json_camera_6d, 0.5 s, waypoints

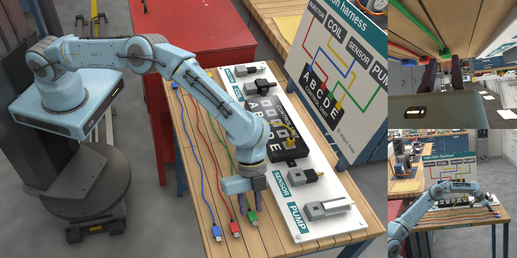R 153 190 799, 15 96 23, 97 -19 18, 29. Base. Camera 744, 1 -68 -73
{"arm": {"position": [0.153, 0.190, 0.799], "rotation": [-0.215, -0.197, 0.957, 0.966, -0.190, 0.178], "gripper": 0.029}, "base": [0.000, 0.000, 0.000]}

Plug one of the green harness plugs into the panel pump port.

{"arm": {"position": [0.150, 0.204, 0.805], "rotation": [-0.212, -0.197, 0.957, 0.968, -0.178, 0.178], "gripper": 0.029}, "base": [0.000, 0.000, 0.000]}
